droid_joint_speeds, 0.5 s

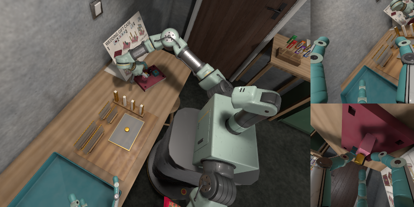R joints 108 33 -136 79 -119 125 -150, 469 -402 93, -44 -50 -74, 78 -63 -4, 43, tips 0 -30 147, 26 15 147, -25 15 147. L joints 19 46 32 119 -103 87 -142, 458 338 322, 68 -73 -7, -73 -68 -10, 142, tips 0 82 147, 71 -41 147, -71 -41 147. Torso joints 280. Camera 332 302 928, 1 -50 -86, -96 -24 13

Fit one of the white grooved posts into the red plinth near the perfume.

[0.15, 0.11, 0.35, 0.33, 0.01, 0.15, 0.66, 0.71, 0.000, 0.004, -0.003, -0.004, -0.001, -0.002, 0.005, -0.003, -0.003, -0.01, -0.01, 0.00, 0.00, 0.00, 0.00, -0.01, 0.00, 0.000, 0.000, 0.000, 0.000, 0.000, 0.000, 0.000, 0.000, 0.000, 0.003]
